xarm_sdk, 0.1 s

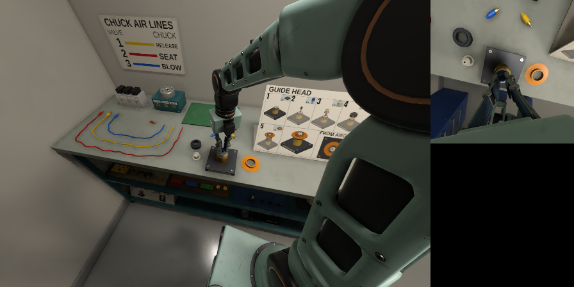R 356 260 102, 0 0 -100, 62 -78 0, 15. Base. Camera -8 161 568, 61 22 -76, 34 -94 0
arm.set_servo_cartesian([356.1, 259.6, 101.9, 179.9, -0.3, 38.6])
arm.set_gripper_position(90)
base.move(0.0, 0.0, 0.0)

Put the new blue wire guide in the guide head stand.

arm.set_servo_cartesian([356.2, 259.6, 100.9, 179.8, -0.2, 38.5])
arm.set_gripper_position(208)
